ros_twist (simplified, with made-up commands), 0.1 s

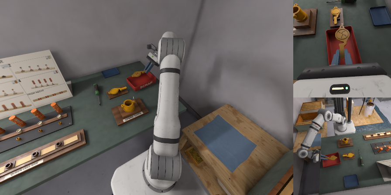R 605 -237 89, 1 64 -77, 100 -2 0, 14. Camera -7 107 562, 59 -33 -73, -49 -87 0

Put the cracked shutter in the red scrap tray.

twist: {linear: {x: 0.000, y: -0.007, z: -0.134}, angular: {x: 0.06, y: 0.02, z: 0.00}}
gripper: {position: 0.000}
